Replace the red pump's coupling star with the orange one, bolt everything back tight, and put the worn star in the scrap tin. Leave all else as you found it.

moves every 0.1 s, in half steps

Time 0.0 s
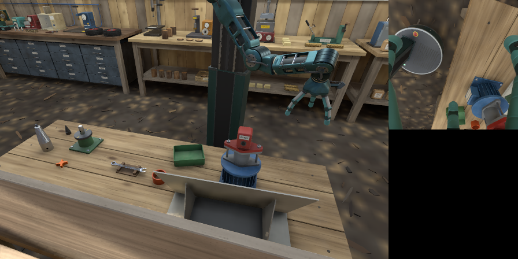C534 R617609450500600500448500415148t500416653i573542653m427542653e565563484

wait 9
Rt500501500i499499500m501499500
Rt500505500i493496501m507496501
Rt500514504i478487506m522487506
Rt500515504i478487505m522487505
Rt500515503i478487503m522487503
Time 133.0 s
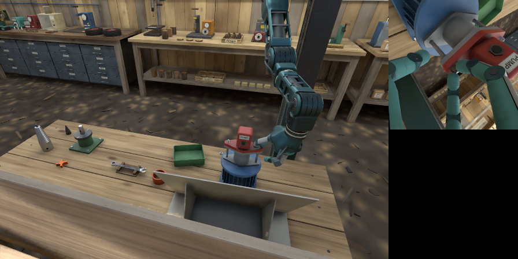C534 R559619406459572555457431558032t500454652i512507652m489506651e577556450

R506506513500422500500
R504504514503420501500i499500500
R502504513503420501500
R500504514501422502500i498499501
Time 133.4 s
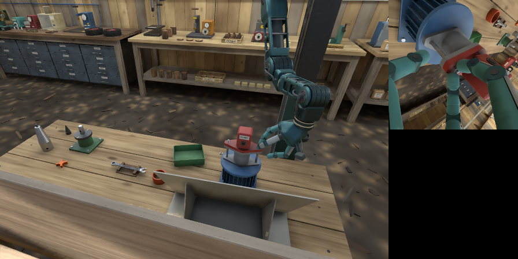C534 R560619407435572524432431525032t500454652i513507653m489506651e581568464

R498504516501422502500i497498500
R496504515501420502500
R492504513502420499500
R492504513502422499500i497498498
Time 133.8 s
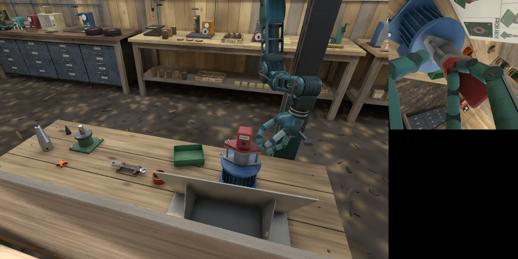C534 R560619409431572489429430490031t500454652i512507653m490506651e581577480

R492504510501428502500i498499498
R494496506501452502500i500500498
R497486502503488501500i501501498
R503486493503544501500i501501500
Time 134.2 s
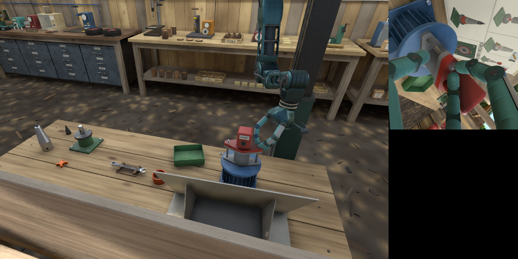C534 R559617410441572464438431463030t500454652i511506651m490506651e579579488

R507494486500590500500i501501501
R505498482500610500500
R501500483500614500500
R496500486500616500500
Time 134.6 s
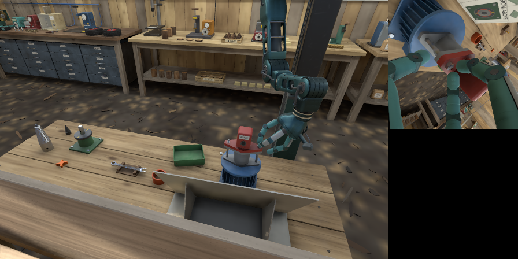C534 R560616408431572507429430507031t500454652i512507652m491505651e582570467

R492500488499616498500
R489504491499614498500
R488508493499606498500
R493514497500568500500
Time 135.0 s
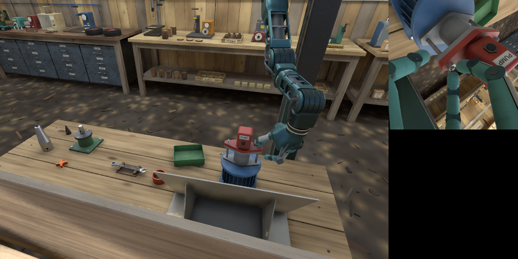C534 R558617406465572560464430562031t500454652i512507652m491505651e575554448

R500518500500520500500
R506514506500470500500
R508506509499438498500
R508504512500424500500
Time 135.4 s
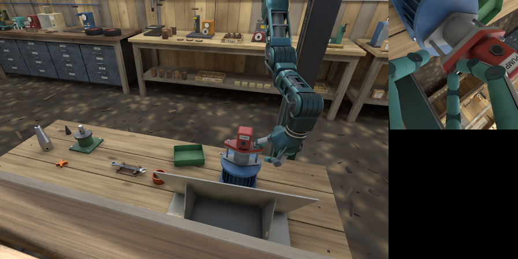C534 R559619406458572555457431558032t500454652i513507652m489506651e577556450

R506504513500422500500i499499500
R504504514500420500500
R502504513501420502500i498499500
R500504514501422502500i498499500
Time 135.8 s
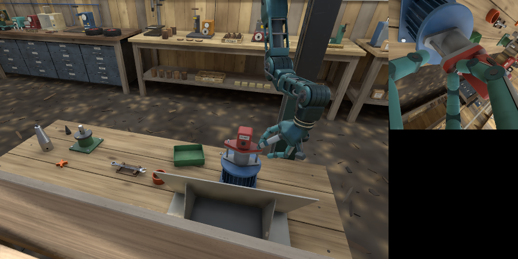C534 R560619407435572524433431526032t500454652i512507653m489506651e581568464

R497504514503422501500
R494504513503422501500
R492504513500422500500
R492506513500422500500
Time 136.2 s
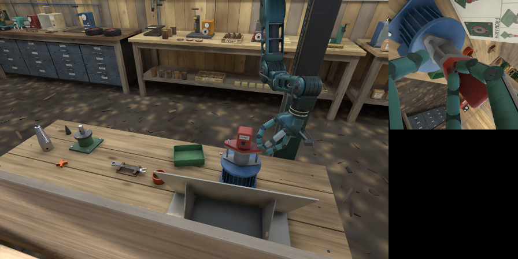C534 R561619409431572490429431490031t500454652i512507653m489506651e581577480

R491504511501426502500i500500499
R492494506503452501500
R496484501
R499488498
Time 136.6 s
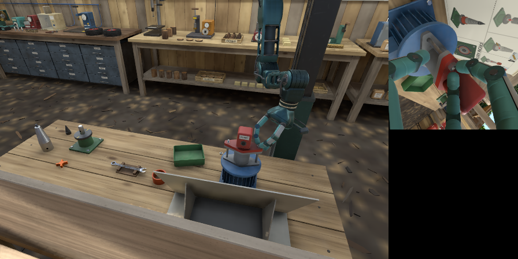C534 R559617410441572463439431462030t500454652i511507652m491505651e579580488

hold
Ri501500501
hold
hold
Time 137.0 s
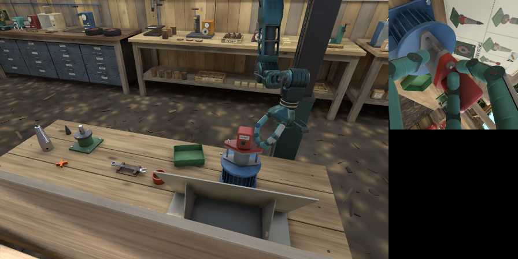C534 R560616410441572463439431462031t500454652i512507653m491505651e579580488

hold
R500500500m497502502
hold
hold
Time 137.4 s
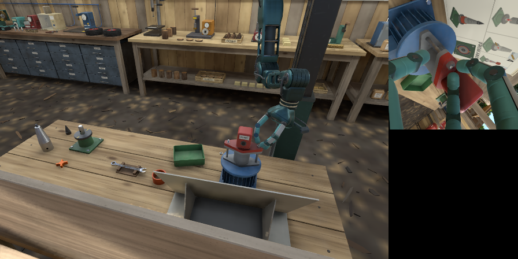C534 R559616410441572463439431461032t500454652i512507653m489506652e579580488

hold
hold
hold
hold
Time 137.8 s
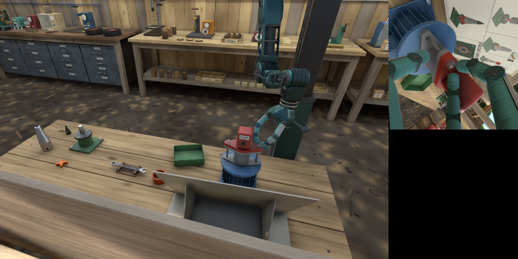C534 R560616410441572463439431461033t500454652i512507653m488507653e579580488

hold
hold
R503500493500546500500
R506500487500594500500
R506498479500614500500
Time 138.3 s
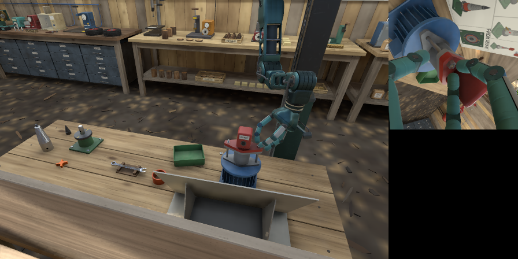C534 R560616409432572484430431484033t500454652i512507653m488507653e581576479

R501500480500616500500
R496500483500616500500
R493500486499614498500
R489502491497614499500
